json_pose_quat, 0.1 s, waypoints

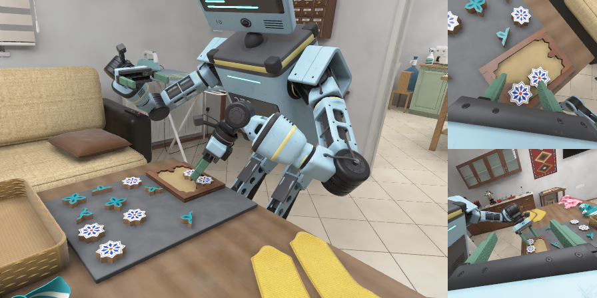R 506 -79 283, -8 99 -7, 100 7 -6, 110. L 486 158 64, 36 -39 -85, -73 -69 1, 65. Base. Camera 975 820 442, -62 -70 -35, -76 65 6
{"right": {"position": [0.506, -0.079, 0.283], "rotation": [0.514, -0.513, -0.521, -0.448], "gripper": 0.110}, "left": {"position": [0.486, 0.158, 0.064], "rotation": [0.112, 0.883, -0.380, 0.253], "gripper": 0.065}, "base": [0.000, 0.000, 0.000]}

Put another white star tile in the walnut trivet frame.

{"right": {"position": [0.505, -0.079, 0.283]}, "left": {"position": [0.534, 0.122, 0.064], "rotation": [0.148, 0.835, -0.466, 0.253]}}
